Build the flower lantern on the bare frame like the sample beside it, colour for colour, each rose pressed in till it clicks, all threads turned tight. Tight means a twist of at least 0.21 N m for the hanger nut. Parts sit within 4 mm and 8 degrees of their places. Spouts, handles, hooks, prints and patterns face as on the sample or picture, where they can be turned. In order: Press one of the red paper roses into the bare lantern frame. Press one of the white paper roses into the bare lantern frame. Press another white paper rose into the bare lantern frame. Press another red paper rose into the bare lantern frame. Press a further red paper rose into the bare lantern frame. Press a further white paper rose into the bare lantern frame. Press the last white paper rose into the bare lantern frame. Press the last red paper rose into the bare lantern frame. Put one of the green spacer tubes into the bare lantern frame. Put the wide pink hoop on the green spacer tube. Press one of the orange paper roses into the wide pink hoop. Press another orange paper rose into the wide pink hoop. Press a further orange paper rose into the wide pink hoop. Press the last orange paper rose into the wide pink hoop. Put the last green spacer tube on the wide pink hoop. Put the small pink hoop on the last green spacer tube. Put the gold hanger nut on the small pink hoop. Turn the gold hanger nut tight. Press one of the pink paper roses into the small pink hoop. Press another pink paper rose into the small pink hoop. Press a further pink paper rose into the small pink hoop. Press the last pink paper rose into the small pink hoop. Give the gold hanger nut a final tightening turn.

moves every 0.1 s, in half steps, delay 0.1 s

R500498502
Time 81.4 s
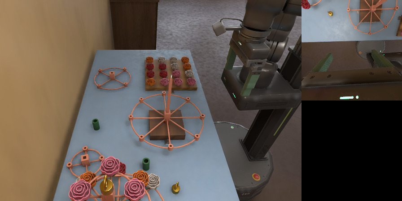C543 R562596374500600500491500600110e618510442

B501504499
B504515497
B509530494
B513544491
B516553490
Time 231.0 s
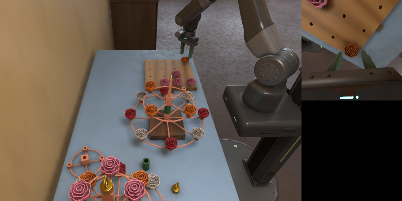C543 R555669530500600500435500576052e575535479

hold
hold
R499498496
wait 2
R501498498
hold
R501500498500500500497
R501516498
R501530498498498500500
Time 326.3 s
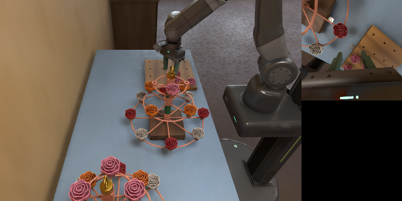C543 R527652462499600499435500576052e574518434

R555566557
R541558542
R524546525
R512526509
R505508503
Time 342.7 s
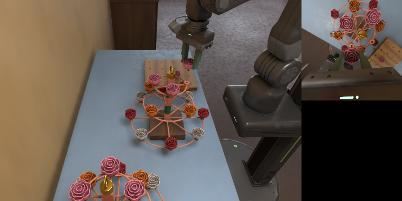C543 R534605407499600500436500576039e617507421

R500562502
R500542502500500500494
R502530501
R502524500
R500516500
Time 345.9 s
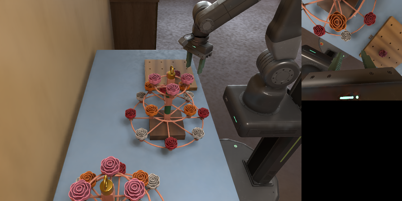C543 R548636446500600499436501576052e605508424

R483554594
R481552593
R478552591
R476556592
R476558590
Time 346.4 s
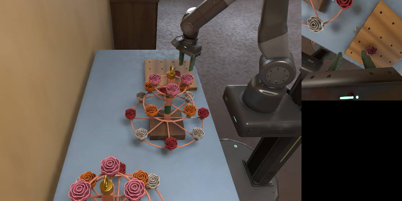C543 R544650471500600499435501576052e583515438

R479560585
R483560576
R486554555
R493542530
R496524511
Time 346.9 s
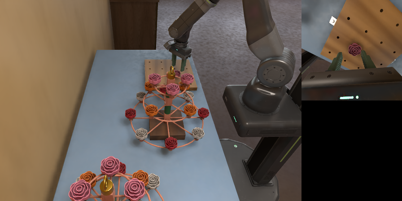C543 R539666492501600499436501576052e567527455

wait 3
R502498500
hold
hold
R503496497
hold
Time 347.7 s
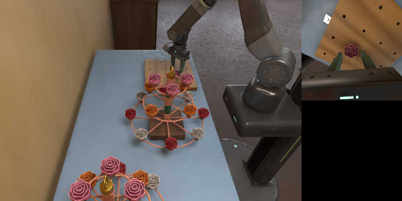C543 R538669493500600500435500576052e565530457

hold
hold
R501518498500498500497
R501534498
R500536498
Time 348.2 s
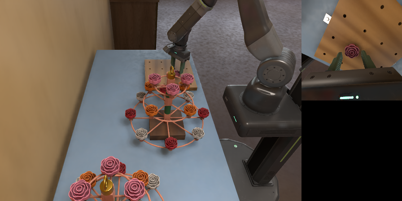C543 R538672493501600500435500576052e564530458

R500526498
R501516498
R502510500500500502497
R502504500
R501500498500500500497
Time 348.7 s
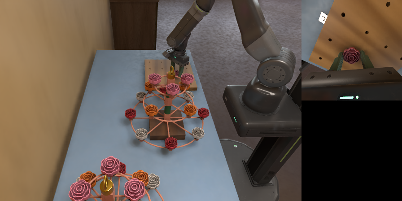C543 R538677493500600500435500576046e560535460

hold
R501498498500500500497
R502498500
hold
R502498500500500500497
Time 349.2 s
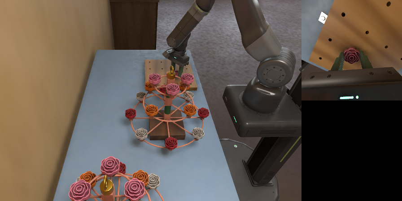C543 R538677493500600500435500576041e560535461

R501498498
hold
hold
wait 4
R501470498
R501440496
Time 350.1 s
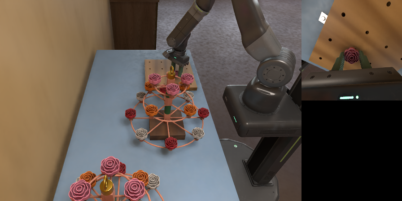C543 R538677493500600500435500576039e560535461

R497416480
R493408461
R486410442
R481416428
R479420421
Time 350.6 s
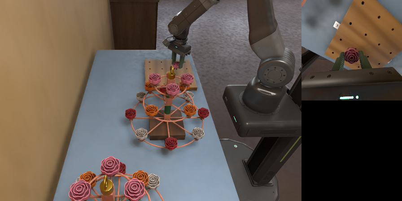C543 R536657486500600500435500576039e573522448

R480424416500500500500
R480426414
R478426415
R478428415
R478428415
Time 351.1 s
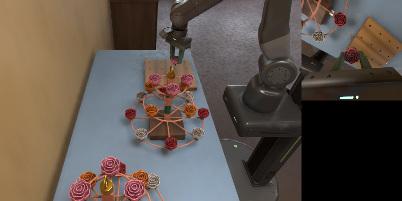C543 R531636464500600501435500576039e588513431

R478428415
R476426417
R478428415
R478430415
R475434413
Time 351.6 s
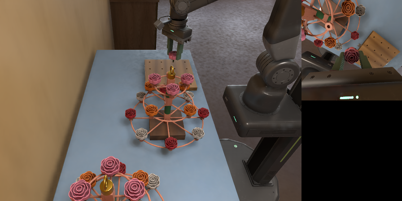C543 R525617441500600501435500576039e601509423

R476440417
R481460430
R486482450
R492496475
R498500492
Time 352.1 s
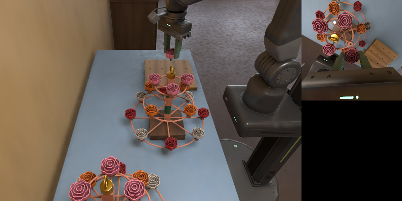C543 R520604422500600501435500576039e604509420

hold
hold
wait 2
R500500502
hold
hold
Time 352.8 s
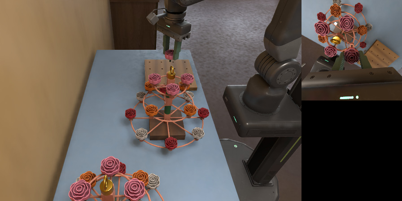C543 R519605421500600500435500576039e604509419

hold
R502534501
R502564501500500502500
R500562500
R502542500500500500494
R502530500
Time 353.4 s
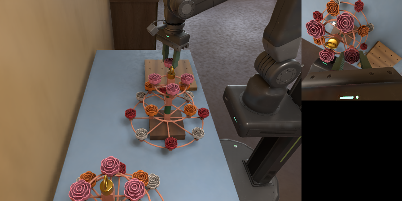C543 R519614421500600500435500576039e600509419

R502522501
R502516501
R502510500
R500512500
R500516500
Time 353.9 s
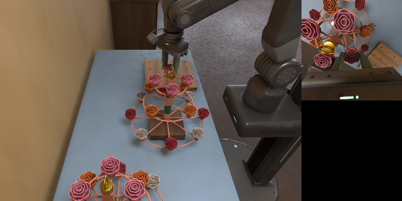C543 R519620421500600500435500576042e596510418

R500524500
R500530500
hold
hold
R500516500
